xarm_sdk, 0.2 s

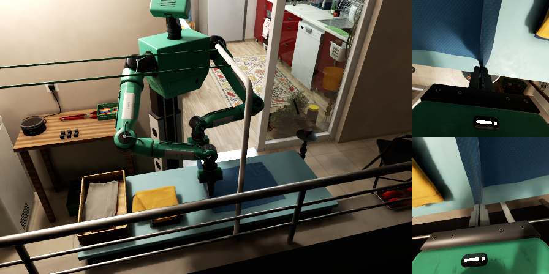R 611 -194 942, 18 -9 -98, 41 91 0, 2. L 353 -77 942, 0 1 -100, -41 -91 -1, 8. Base. Camera 1433 -858 2013, -65 50 -58, 61 80 1
right.set_servo_cartesian([611.4, -194.2, 942.2, -179.7, 11.5, 156.1])
right.set_gripper_position(16)
left.set_servo_cartesian([353.1, -77.2, 941.9, -179.6, 0.2, -24.3])
left.set_gripper_position(61)
base.move(0.0, 0.0, 0.0)

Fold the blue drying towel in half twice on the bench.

right.set_servo_cartesian([612.0, -193.8, 941.8, -179.6, 11.5, 156.1])
right.set_gripper_position(17)
left.set_servo_cartesian([353.8, -76.7, 941.7, -179.6, 0.2, -24.3])
left.set_gripper_position(60)
base.move(21.1, 47.1, 0.0)
